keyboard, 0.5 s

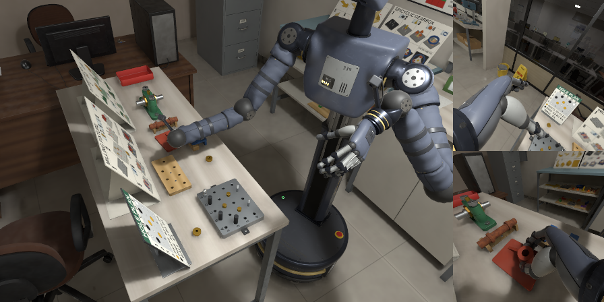R -214 960 1120, -51 77 39, 60 0 80, 31, tips 15 23 124, 24 69 125, 6 69 125, -10 40 63, -21 40 57. L 261 558 612, -82 56 13, 16 1 99, 96, tips 15 12 123, 21 -106 124, 4 -106 125, -13 -107 122, -28 -104 102. Camera 995, 2 68 73, 100 -3 0

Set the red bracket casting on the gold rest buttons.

R> r12 x15 thumb 1 1 -1 ring 0 1 -4 little -1 1 -3
